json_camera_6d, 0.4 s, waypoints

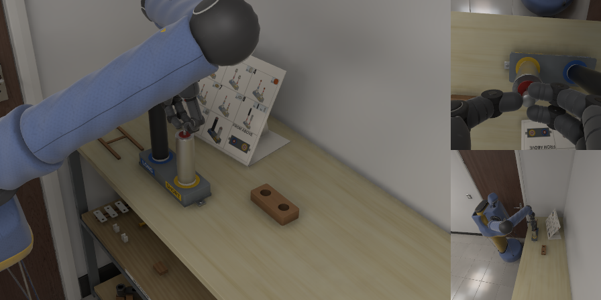R -105 -60 1662, 2 82 57, -59 -45 67, 5, tips 0 -15 159, 15 12 160, -15 12 160. Base. Camera 1114, 0 -82 -57
{"arm": {"position": [-0.105, -0.060, 1.662], "rotation": [-0.808, 0.350, -0.474, -0.589, -0.447, 0.674], "gripper": 0.005, "thumb": [0.000, -0.015, 0.159], "index": [0.015, 0.012, 0.160], "middle": [-0.015, 0.012, 0.160]}, "base": [0.000, 0.000, 0.000]}

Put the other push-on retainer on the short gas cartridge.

{"arm": {"position": [-0.105, -0.049, 1.670], "rotation": [-0.808, 0.350, -0.474, -0.589, -0.448, 0.673], "gripper": 0.000, "thumb": [0.000, -0.013, 0.157], "index": [0.015, 0.010, 0.159], "middle": [-0.015, 0.009, 0.158]}, "base": [0.000, 0.000, 0.000]}
